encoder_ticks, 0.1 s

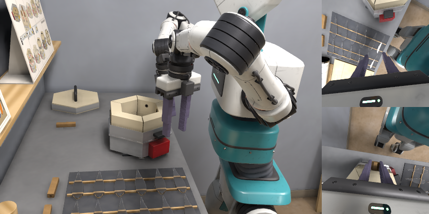R joints 112 43 -105 130 -66 84 71, 272 -157 1002, -21 -4 -98, -19 98 0, 28. L joints 138 41 -111 134 -55 76 32, 278 140 1077, 0 0 -100, -77 -64 0, 53. Torso joints 391. Base. Camera 342 937 1493, -2 -92 -40, -100 -1 7
3325,2537,852,3526,1303,3003,2859,28,3620,2514,784,3569,1423,2917,2408,53,391,0,0,2048

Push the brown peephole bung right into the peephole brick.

3325,2537,853,3526,1303,3004,2859,42,3620,2514,785,3569,1423,2917,2409,53,391,0,0,2048
